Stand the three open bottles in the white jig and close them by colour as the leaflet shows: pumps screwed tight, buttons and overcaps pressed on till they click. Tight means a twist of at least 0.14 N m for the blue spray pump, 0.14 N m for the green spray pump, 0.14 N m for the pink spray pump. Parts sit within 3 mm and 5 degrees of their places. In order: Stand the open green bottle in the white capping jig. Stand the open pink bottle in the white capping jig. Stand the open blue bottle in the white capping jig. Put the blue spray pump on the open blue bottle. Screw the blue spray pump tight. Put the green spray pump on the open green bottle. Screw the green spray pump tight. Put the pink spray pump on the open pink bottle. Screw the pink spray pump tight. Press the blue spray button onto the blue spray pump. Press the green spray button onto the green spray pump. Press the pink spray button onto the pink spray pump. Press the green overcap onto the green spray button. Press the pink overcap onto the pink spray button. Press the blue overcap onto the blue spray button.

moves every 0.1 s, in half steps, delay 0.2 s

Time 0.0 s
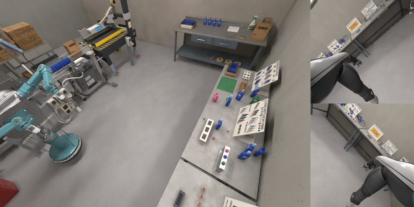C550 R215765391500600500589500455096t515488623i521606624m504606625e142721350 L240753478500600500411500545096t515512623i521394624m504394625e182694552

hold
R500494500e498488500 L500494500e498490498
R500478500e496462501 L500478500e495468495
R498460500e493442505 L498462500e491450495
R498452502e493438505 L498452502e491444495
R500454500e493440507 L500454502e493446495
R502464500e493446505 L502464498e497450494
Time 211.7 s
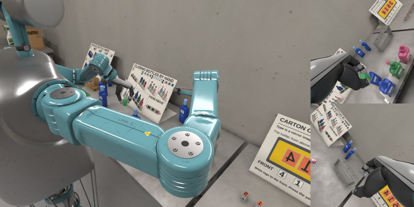C530 R548600398500600500549500587048t515516625i522578626m504578625e515561308 L467614454500600500409500458017t515471625i522439626m504438626e399601486

L544540437e543480472
L521544470e512506483
L505536493
hold
L500504502
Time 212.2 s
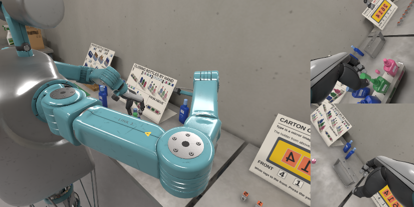C530 R548600398500600501549500587048t515516625i522578626m504578625e515561308 L482621434500600500409500458017t515471625i522439626m504438626e414593478

L500500500
hold
L498504500t501482494i499511496m500506497
L498512500t502477492i498515495m501508496
L500518498t502477492
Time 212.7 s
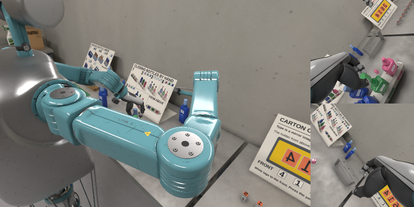C530 R548600398500600501549500587048t515516625i522578626m504578625e515561308 L482625434500600500409500458017t515471625i522439626m504438626e413595478

L500520498t502477492
L500522500t502480493i500513495m500508497
L500528500t501484495i500510497m500506498
L500530500
L500526500
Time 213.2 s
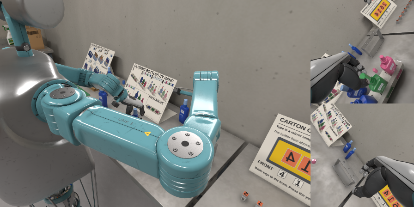C530 R548600398500600501549500587048t515516625i522578626m504578625e515561308 L482629434500600500409500458016t515470624i521440626m504438625e412597478

L500520500m500507497
L498518500t502482495i499511496
L498520502t502480494i499512495m500508497
L498518502t503478493i499513495
Lt503476492i499513495m501508497
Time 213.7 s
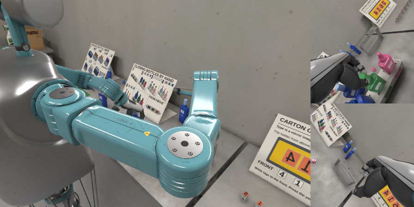C530 R547600397500600501549499587048t515516625i522578626m504578625e515561308 L482634433501600500409501458015t514470624i521440626m504438625e410599477

hold
L498512502t502477492
L498504502
L498496502
L498490502
L500488500
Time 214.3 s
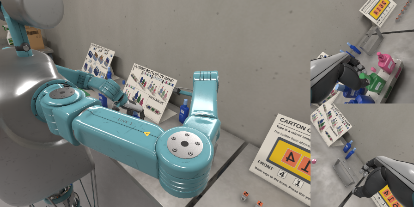C530 R548600398500600501549500587048t515516625i522578626m504578625e515561308 L482634434501600500409501458015t515470624i522441625m504438625e410600477

Lt502479493i498511496
Lt502483495i499508498m500506498
L500498500
Li499509497
hold
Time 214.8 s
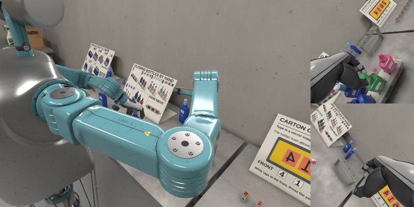C530 R548600398500600501549500587048t515516625i522578626m504578625e515561308 L482633434500600500409500458016t515470624i521440625m504438625e411599477

L500502500t500491498i499505499m500503499
L500508500t500499500i501500500m501500500
L500512500t500501500i501499500m500499500
Lt500501500i500499500m500498500
Lt500501500i500498500m500498500
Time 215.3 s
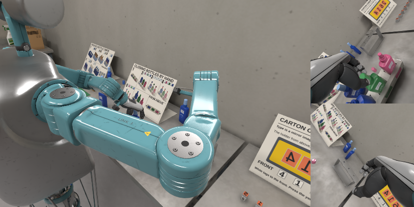C530 R548600398500600501549500587048t515516625i522578626m504578625e515561308 L482633434500600500409500458017t515471625i521439626m504437626e411599477

Lt500502500i500497500m500497500
Lt500508499i500489499m500493499
Lt500506499i500491499
Lt500503500i500495500m500496500
R498502502500498500500t501504500i500496500m500497500 L500496500t500501500i500498500m500498500
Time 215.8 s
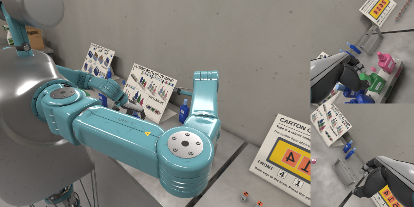C530 R548600398500600501549500587048t515516625i522578626m504578625e515561308 L482634434500600500409500458026t515475625i522434626m504433625e410600477

R489506511500494500500t501505500i500497500m500499500 L500480500t500506500i499494500m500493500
R476514524500486500500t501511498i499494499m500497499 L496458504i499493500m500493500e509476509
R458524544500476500500t500502500i500498500m500499500 L486434520500498500500e502466522
R445532558500468500500t500498500m500498500 L472422541t501503500i500498500e488458539
R438534566500464500500i500501500 L456432563e464448562
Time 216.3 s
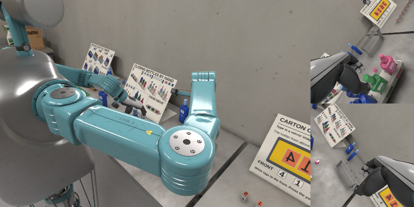C530 R544602401500600501543499590036t516523624i521573625m504576625e515561309 L481628434500600500409500458045t515483624i521423625m504423625e411597478

R437536569500462500500 L443450578500498502500e441454570
R436538567500462500500t500499500 L436464587e422470566
R438538564500464500500 L435474591498498502500e407482560
R442542560500464500500 L435480591500496500500
R445544558502462500500 L435482591
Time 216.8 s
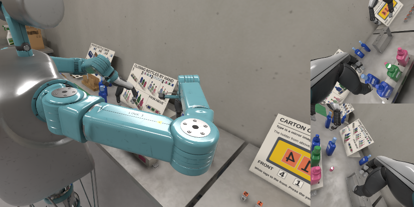C530 R528612418500600500511500599040t515519624i521574625m504574625e521563321 L468614453500600500410500456048t515485624i521422625m504422625e400587493

R451550553502462500500 L435484591
R455554549500464500500 L435484593500498502500
R458558544500464500500 L435484593500496502500
R462562538500462500500 L435484591
R469566533502462500500 L435484591500498500500
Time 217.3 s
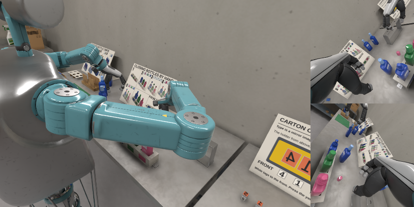C530 R514625433500600500477500597040t515519624i521574625m504574625e524569337 L450609477500600500411500454048t515485624i521422625m504422625e371583503

R473572529502464500500e495534551 L435484591500496500500
R478578524500464500500 L433484591
R484580518500464500500 L433486591
R489584513500464500500 L435484593500498500500
R493582507500466498500 L435484591500496500500
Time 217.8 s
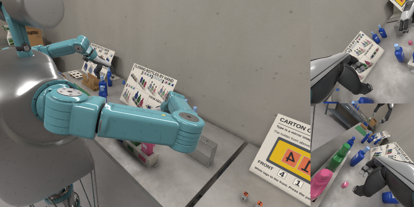C530 R507641440500600500448500585040t515519624i521574625m504574625e523579351 L434605499500600500412500452048t515485624i521422625m504422625e343576502

R496566504502478498500 L435484591500496500500
R498546502502490500500 L440486584
R500524500 L454488565500498500500
L470492543
L484496520
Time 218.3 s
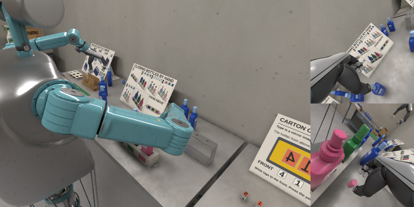C530 R505661442499600501429499571040t515519624i521574625m504574625e518590360 L415601525500600499413500450048t515485624i521422625m504422625e326568496

L495500507
hold
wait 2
R500502500
R500512500498500498500t500502500i500499500
R498524502t500508499i500496500m500498500
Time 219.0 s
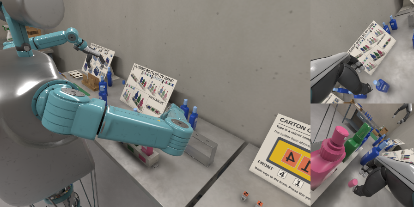C530 R505661442500600501429499571040t515519624i521574625m504574625e518591360 L412600529500600499414500450048t515485624i521422625m504422625e324567495

R498530502t500502500i500499500m500500501
R500532500t500507499i500495499m500497500
R500528500t500497501i500501500m500499500e493508509
R500524500
R500512500
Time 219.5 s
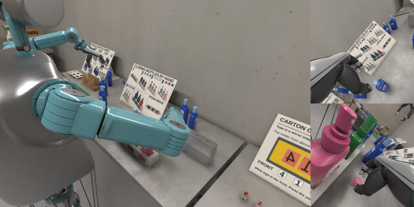C530 R505667442500600500429500571033t515524624i521571625m504573626e516594362 L412600529500600499414500450048t515485624i521422625m504422625e324567495

hold
hold
Rt500504500i500498500m500497500
Rt500506500i500496500m500495500
Rt500506500i500496500m500495500
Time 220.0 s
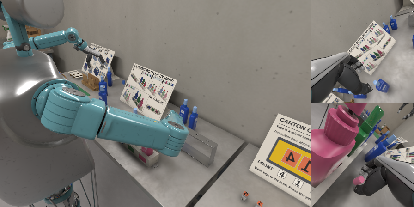C530 R505670442500600500429500571036t515521625i521572625m504572625e516594363 L412600528500600499414500450048t515485624i521422625m504422625e324567495

Rt500506500i500496500m500495500
Rt500505500i500496500m500495500
Rt500505500i500496500m500495500
Rt500505500i500496500m500495500
Rt500502499i501500500m500499500
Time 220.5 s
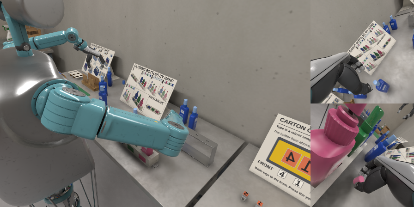C530 R505670442500600500429500571020t516530625i521566625m504564625e516594363 L412600529500600499414500450048t515485624i521422625m504422625e324567495

Rt500506498i500498499m500499499
R500502500t500510497i500496499m500498499
R500498500t500511497i499493498m500496498
R500482500
R500460500m500495498
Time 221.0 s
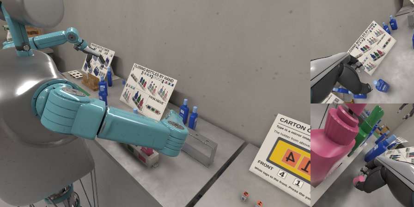C530 R505670442500600500429500571017t516532624i521565625m504564626e516594363 L412600528500600499414500450048t515485624i521422625m504422625e324567495

R500428502
R500404500
R500390500e525442485
R498388498e521440486
R497388494e517444484
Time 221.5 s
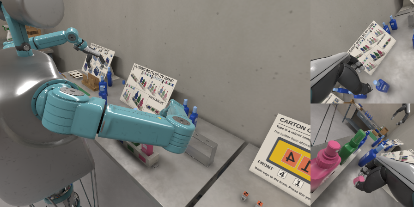C530 R505653442501600500429501571017t515532624i521564625m504563625e519588360 L412600529500600499414500450048t515485624i521422625m504422625e324567495

R495388488e514448480
R492392477e513448471
R488398463
R480424440
R474458418
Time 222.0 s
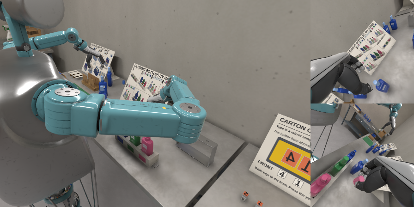C530 R503623439501600500429501571017t515532624i521564625m504563625e524573354 L412600529500600499414500450048t515485624i521422625m504422625e324567495

R473502410
R476536420
R485552451498498502500 L500500500
R494546482
R500528500
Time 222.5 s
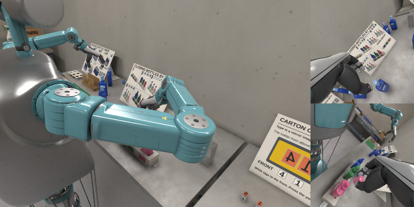C530 R497620419501600500429501571017t515532624i521564625m504563625e524569335 L412600528500600499414500450048t515485624i521422625m504422625e324567495

hold
R500502500
hold
hold
hold
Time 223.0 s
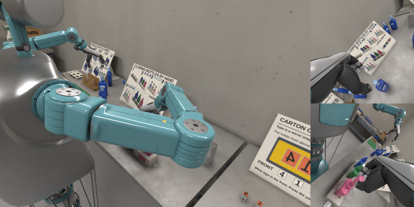C530 R497625418500600499429500570017t515532624i521564625m504563625e523572333 L412600528500600499414500450048t515485624i521422625m504422625e324567495

R502508500t501516495i500490497m501494498
R502514498t502521492i499487496m501492497
R502518498t502522492i499487496
R502520500
R500524500i500486496
R500528500e500504502
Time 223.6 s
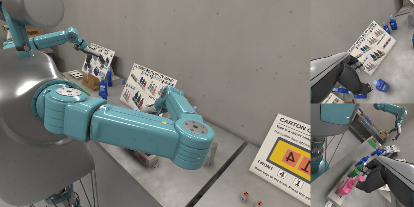C530 R497628418500600499429500570016t516533624i521564625m504563625e523573333 L412600528500600499414500450048t515485624i521422625m504422625e324567495

R500526500
R500522500
R500518500
R500518498
hold
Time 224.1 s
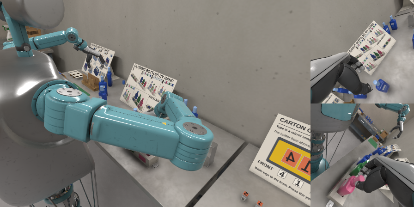C530 R497634418500600500429500570015t516533624i522564625m504563625e523574333 L412600528500600499414500450048t515485624i521422625m504422625e324567495

R502516498
hold
hold
R500508498
R500500498
R502494500
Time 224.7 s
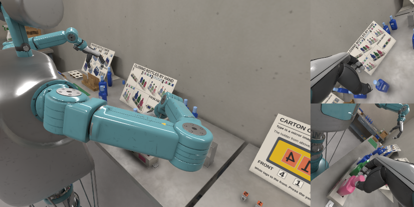C530 R497634418500600500429500570015t516533624i522563625m504563625e523575333 L412600528500600499414500450048t515485624i521422625m504422625e324567495

R502488500
R500488500
hold
hold
hold
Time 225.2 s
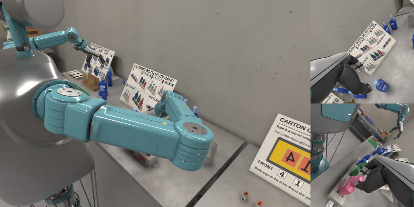C530 R497632417500600500429500570016t515533624i522563625m504563625e523574333 L412600528500600499414500450048t515485624i521422625m504422625e324567495

R500506500t501511497i499493498m500496499
R500510500t499500500i500499500m500499500
R500508500t500499500i500501500m500501500
Rt500499500i500502500m500502500
Rt500499500i500502500m500503500
Rt500498500i500503500m500503500
Rt500492500i500507500m500506500
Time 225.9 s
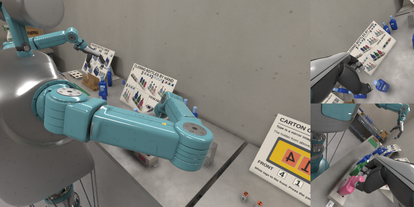C530 R497634417500600500429500570019t515530625i522565626m504564626e523574333 L412600528500600499414500450048t515485624i521422625m504422625e324567495

Rt500493500i499506500m500504500
Ri499502500
hold
R500490500t500496500i500502500m500504500 L500490500500496500500t500499500i500501500m500501500
R500474500t500492500i500507500m500508500 L498474502500490500500t500493500i500504500m500502500
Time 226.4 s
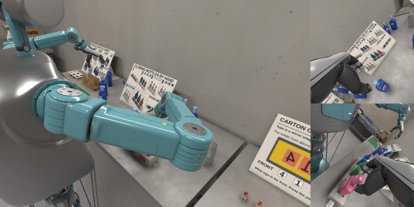C530 R497634417500600499429500570033t515523625i521572626m504570626e523574333 L412600528500600499414500450048t515485624i521422625m504422625e324567495

R500446500500508500500 L487456507500482500500t500497500i500502500
R500416500500520500500 L471444515500472500500t500496500i500503500
R504400498500530500500e500452476 L450446525500464500500t500489498i500508498m500504499
R508400495500536500500 L429462537500462502500t500499500i500502500m500501500
R513406493500538500500 L416484545500462502500t500503500i500498500m500501500
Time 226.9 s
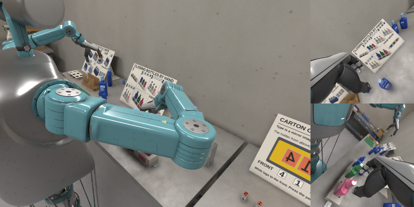C530 R498623418500600500434500575047t515516625i521578626m504578626e523570331 L410592530500600499421500439042t516481624i521425625m504424625e324565495

R521412492500538500500 L414504547500462500500m500500501
R529420487500538500500 L424528540500462500500
R538430482500538500500 L439550532500462502500
R548440477500538500500 L460558520500468502500
R558450474500538500500 L481552510502476500500
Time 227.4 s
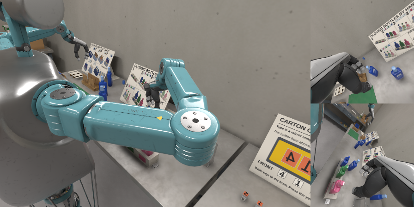C530 R503597415501600500466500594048t515515625i521578626m504578626e522560324 L388591541500600499450499413040t515481624i521426625m504426625e314559487

R569464469500538500500 L494534503502486500500
R581476464500538500500 L500516500500494500500
R588490459498538500500
R592500457500538500500
R590510457500540500500
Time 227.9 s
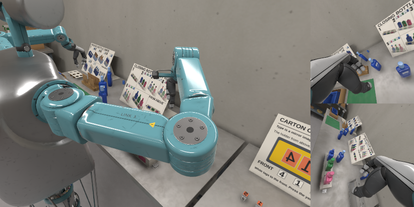C530 R521586407500600500501500600048t515515625i521578626m504578626e518558315 L384600543500600499464500407040t515481624i521425625m504426625e311558484

R584520459500540498500
R573532465500538498500
R560546472500538498500
R540550482500532500500
R521544490500524500500
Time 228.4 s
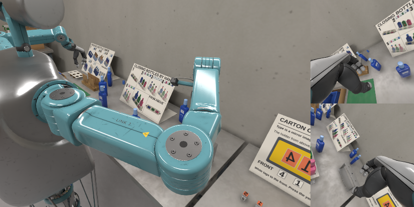C530 R543591397500600500536500593048t515515625i521578626m504578626e515560308 L384600543500600499464499407040t515481624i521425625m504426625e311558485

R508530497500514498500
R502514500
R500504500
hold
hold
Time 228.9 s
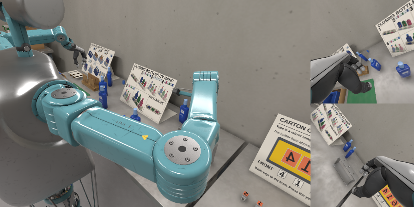C530 R547599395500600500550500587048t515515625i521578626m504578626e513562306 L384600543500600499464499407040t515481624i521425625m504426625e311558485

B500502497
B499508490
B497517479
B495527467
B495536457
B494543448
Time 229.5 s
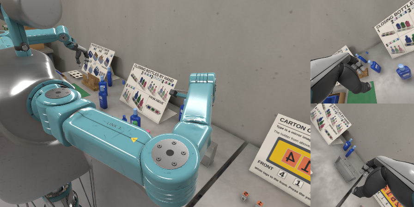C530 R545600392500600500553500585048t515515625i521578626m504578626e508562304 L387600546500600500461500408040t515481624i521425625m504426625e312558490

B494549441
B493554434
B493558429
B493561425
B493562424
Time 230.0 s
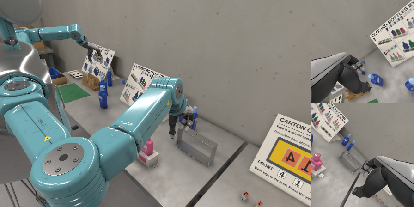C530 R522600376501600500571500570048t515515625i521578626m504578626e470562299 L404600563500600499440499420040t515481624i521425625m504426625e317558522

B493562424
B494561426
B494558429
B494554434
B494548440
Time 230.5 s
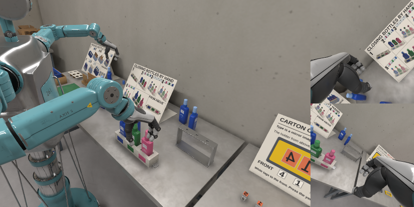C530 R489599365501600499588500547048t515515625i521578626m504578626e418562306 L431600578500600499420499440040t515481624i521425625m504426625e336558563

B494542448
B495535457
B496527467
B497518478
B498508489
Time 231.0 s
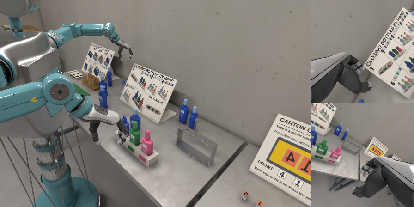C530 R466599363500600499596500528048t515515625i521578626m504578626e382562321 L452600584500600499409499458040t515481624i521425625m504426625e357558590

hold
hold
hold
hold
hold
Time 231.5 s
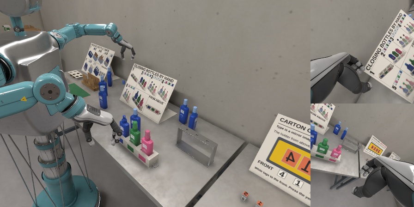C530 R463600362500600499597500525048t515515625i521578626m504578626e375562324 L455600583500600500408499461040t515481624i521425625m504426625e362558594

hold
hold
hold
hold
L496506517500494500500
L487514535500486500500
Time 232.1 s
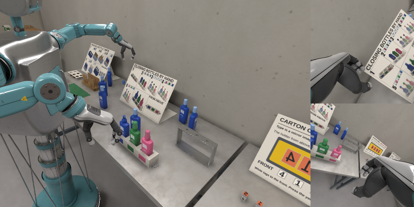C530 R463600363500600499597500525048t515515625i521578626m504578626e375562324 L455600583500600499408499461040t515481624i521425625m504426625e362558594

L480526562500474500500
L474536585500466500500
L469540596500460500500
L470540598500460500500
L471542595502460500500
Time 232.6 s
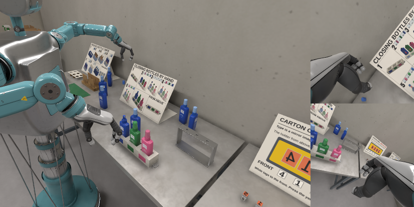C530 R463600363500600499597500525048t515515625i521578626m504578626e375562324 L451605596500600499416499446040t515481624i521425625m504426625e358555594

L471544591502460500500
L472550583502460500500
L476554577500460500500
L479560570500460500500
L480564562502460502500
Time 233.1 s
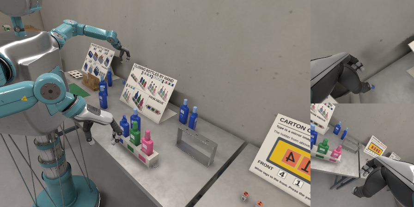C530 R463600363500600499597500525048t515515625i521578626m504578626e375562324 L444616618500600499439499421040t515481624i521425625m504426625e356554594

L483570554502460502500
L487576548502460500500
L488582537502460500500
L491586529502462500500
L494592521500462500500
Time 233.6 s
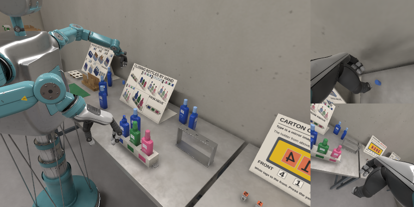C530 R463600363500600499597500525048t515515625i521578626m504578626e375562324 L438635636500600499475499403040t515481624i521425625m504426625e364562594

L495594513500464500500
L497576506502474500500
L500554502502486500500
L500528500
hold
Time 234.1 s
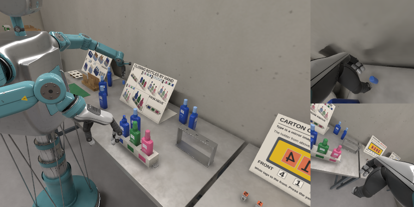C530 R463600363500600499597500525048t515515625i521578626m504578626e375562324 L436658641500600499507499400040t515481624i521425625m504426625e376577591

hold
hold
L502510502t500499500
L504522504t500494500i500503500m500503500
L504530502t500498501i500501501m500502500
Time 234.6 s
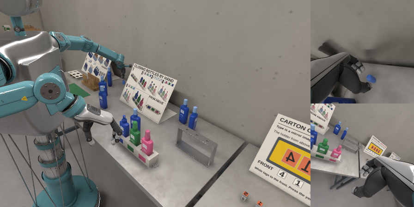C530 R463600363500600499597500525048t515515625i521578626m504578626e375562324 L436661641500600499509499400040t515481624i521425625m504426625e378579590

L502530502t500496500i500503500m500502499
L500528500t500501500i500501500m500500499
L500524500m500499500
Lm500499501
L500504500
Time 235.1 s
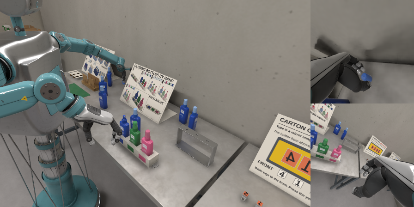C530 R463600363500600499597500525048t515515625i521578626m504578626e375562324 L437669642500600499509499400034t516477624i521428625m504428625e381584588

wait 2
Lt500496500i500505500m500506500
hold
Lt500496500i500505500m500506499
Lt500496500i500505500m500506499
Li500505500m500505500
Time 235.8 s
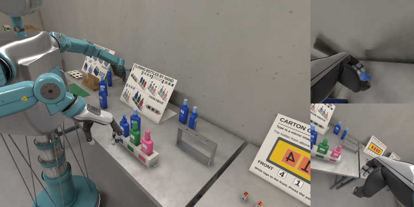C530 R463600363500600499597500525048t515515625i521578626m504578626e375562324 L437670642500600499509499400029t515475624i521432625m504432626e382585588

Lt500496500i500505500m500504500
Lt500496500i500505500m500505500
Lt500501500i501500500m500502500
Lt500496499i500502499
Lt500492498i500505498m500501499
